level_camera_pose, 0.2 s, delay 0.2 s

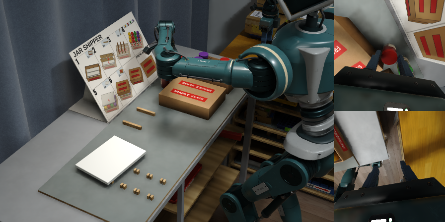R 435 995 1946, 0 100 0, 51 0 86, 60. L -5 1051 1758, 0 100 1, -25 -1 97, 48. Base. Camera 1120, 0 58 82, 100 0 0
R609749736500600500551500586060 L499763689500600501475499597048 B500500500

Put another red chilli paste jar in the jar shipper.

L499763689500600501475499597037
